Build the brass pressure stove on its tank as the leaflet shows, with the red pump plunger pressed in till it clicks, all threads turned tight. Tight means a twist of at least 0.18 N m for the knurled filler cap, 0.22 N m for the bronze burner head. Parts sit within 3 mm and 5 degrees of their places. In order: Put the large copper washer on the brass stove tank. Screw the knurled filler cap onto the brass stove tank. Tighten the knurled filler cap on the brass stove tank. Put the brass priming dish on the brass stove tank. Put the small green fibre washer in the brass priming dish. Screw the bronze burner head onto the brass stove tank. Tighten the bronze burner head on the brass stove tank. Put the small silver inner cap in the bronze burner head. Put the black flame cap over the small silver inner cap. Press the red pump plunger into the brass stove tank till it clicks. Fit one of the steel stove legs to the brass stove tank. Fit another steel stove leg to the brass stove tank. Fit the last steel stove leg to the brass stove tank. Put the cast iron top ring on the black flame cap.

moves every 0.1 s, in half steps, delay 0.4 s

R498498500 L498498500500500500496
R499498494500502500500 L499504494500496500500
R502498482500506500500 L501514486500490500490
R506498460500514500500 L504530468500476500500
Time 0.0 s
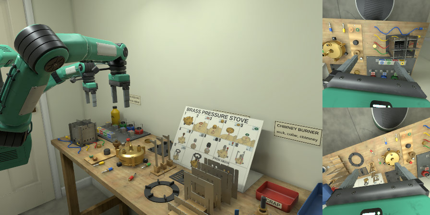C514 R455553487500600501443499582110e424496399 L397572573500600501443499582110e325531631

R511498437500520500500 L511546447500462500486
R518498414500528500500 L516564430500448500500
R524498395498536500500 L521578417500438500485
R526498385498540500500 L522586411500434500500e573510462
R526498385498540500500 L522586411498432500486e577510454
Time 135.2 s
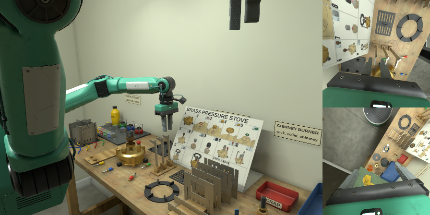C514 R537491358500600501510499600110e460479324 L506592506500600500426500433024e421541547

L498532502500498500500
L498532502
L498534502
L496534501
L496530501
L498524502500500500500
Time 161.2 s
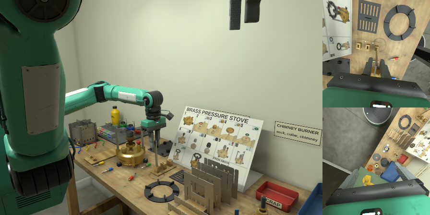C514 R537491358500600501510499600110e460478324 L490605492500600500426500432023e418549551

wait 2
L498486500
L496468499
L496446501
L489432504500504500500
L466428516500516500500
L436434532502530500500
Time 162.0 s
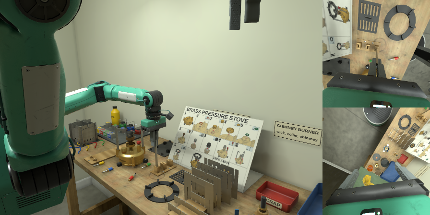C514 R537491358500600501510499600110e460478324 L490604492500600500426500432004e418548551

L408452549502546500500
L393470556502554500500
L398494550504552503500
L416512540504542503500e428514534
L450522523502526502500e455516521
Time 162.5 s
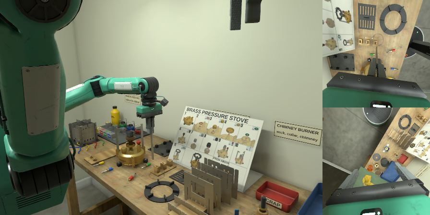C514 R537491358500600501510499600110e460478324 L484589495500600501419500441004e411541554

L480524510e480512510
L493518503
L498508500
L496502499
hold
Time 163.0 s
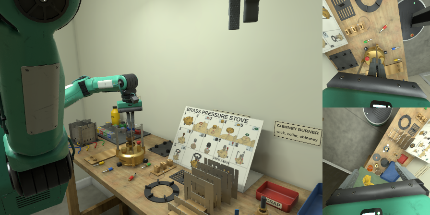C514 R537491358500600501510499600110e461479324 L462587506500600503403500477004e391544564

hold
hold
hold
hold
L498500500
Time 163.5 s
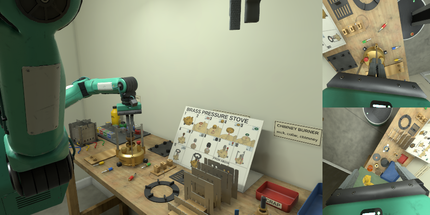C514 R537491358500600501510499600110e461479324 L462590507499600503403500477004e391545565

L498502502500502498500
L498504502498502498500
L498508502
L500510502
L498510502
L498508502
L498510500
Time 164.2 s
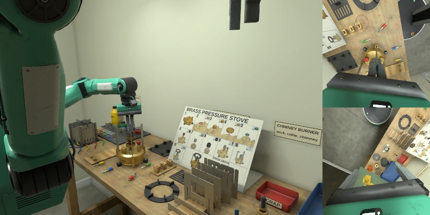C514 R537491358500600501510499600110e461478324 L462591507500600503402500478004e390545565

L498510500
L498510500
L498510502
L498510500
L498510500
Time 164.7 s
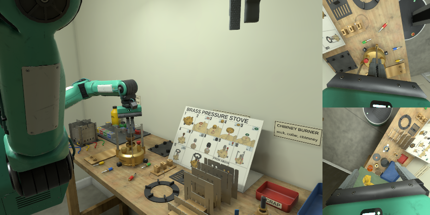C514 R537491358500600501510499600110e461478324 L462594507500600502402500478004e390547565

L498508500
L498510500
L498510500
L498510502
L498508502
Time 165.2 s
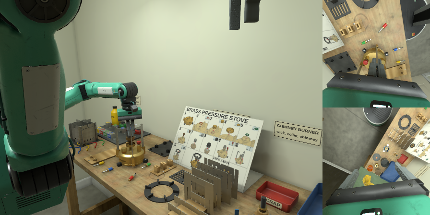C514 R537491358500600501510499600110e461478324 L462597507500600502402500478004e390549566

L498508500
hold
hold
L498500500500500500516
hold
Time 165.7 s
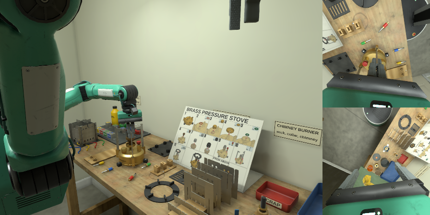C514 R537491358500600501510499600110e461478324 L462600507500600502402500478004e390550566

hold
hold
hold
hold
hold
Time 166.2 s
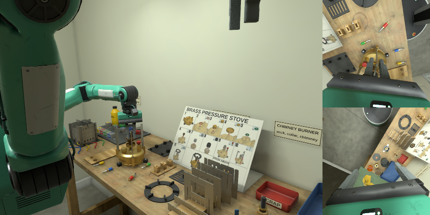C514 R537491358500600501510499600110e461479324 L462601507500600502402500478020e390550566

L498484502
L496470501
L496450499
L499438494500494500503
L511448478500470500500
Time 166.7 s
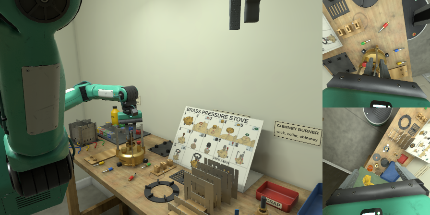C514 R537491358500600501510499600110e461478324 L462601507500600502402500478020e390550566

L521474457498440500504e541470478
L530506443498420500500e555478472
L533532437498412500503e561492470
L534544435498408500500
L532544435498406500503
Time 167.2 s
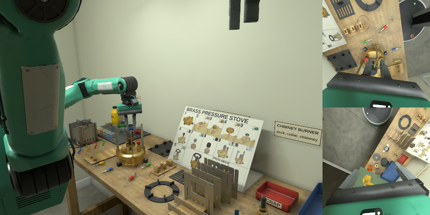C514 R537491358500600501510499600110e461478324 L463589505500600502405500470023e392545564

L532544435498406500500
L532546433500406500503
L534546435500406500500
L534546435500406500503e560504455
L531554437498410500500
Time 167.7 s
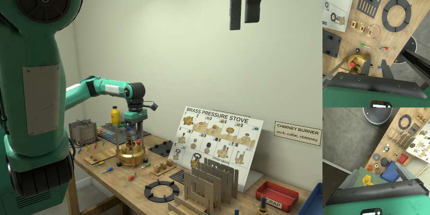C514 R537491358500600501510499600110e461479324 L472596489499600501455500411032e407542556

L529562441500416498500
L521570457500434498500
L514568472500458500500
L505554487498478500500
L501532496
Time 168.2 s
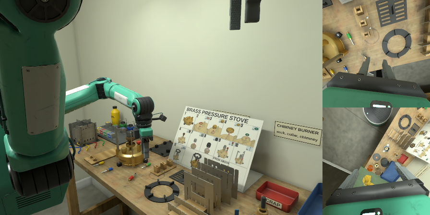C514 R537491358500600501510499600110e460478324 L481610472499600500537500407038e424544545

L498516500500498498500
L498506500
hold
hold
L498500502
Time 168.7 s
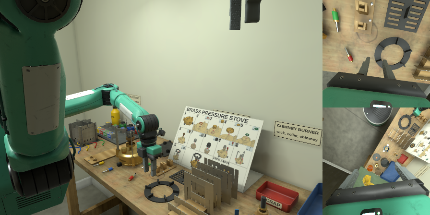C514 R537491358500600501510499600110e460478324 L485625465500600499567500426038e431551539

hold
hold
hold
L498506500
L500518498
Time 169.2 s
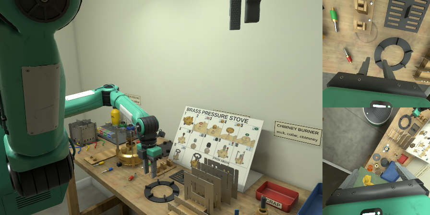C514 R537491358500600501510499600110e460478324 L485626465500600500567500426038e431552539

L504530499500498500500
L506536499
L504536501
L502532500500500500500
L500528500
L498522500
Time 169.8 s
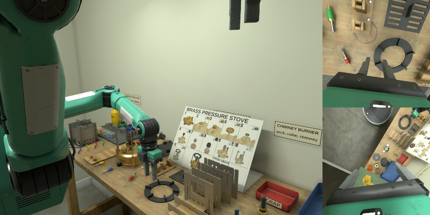C514 R537491358500600501510499600110e460478324 L486630465500600500567500426038e432554539

L496512499
hold
L496500499500500500462
hold
L498500500
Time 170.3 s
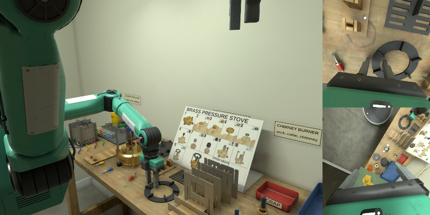C514 R537491358500600501510499600110e460478324 L487639465500600500568500426038e434559537

hold
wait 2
L498488500
L498474500
L498450502
L495430505e491460506
